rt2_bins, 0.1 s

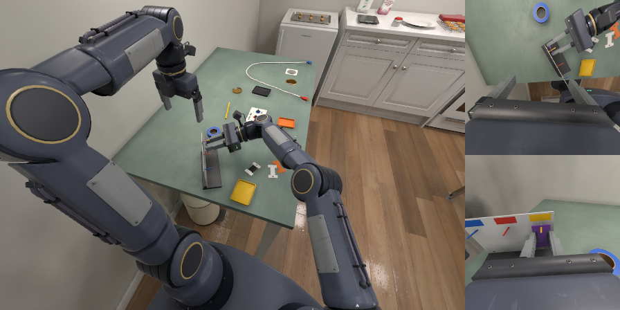R 431 360 71, -58 76 -29, 80 60 0, 27. L 377 394 254, 0 0 -100, 0 -100 0, 110. Camera 40 39 620, 55 30 -78, 48 -88 0

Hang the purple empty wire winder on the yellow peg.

0 128 128 128 128 128 128 171 128 128 128 128 128 128 0
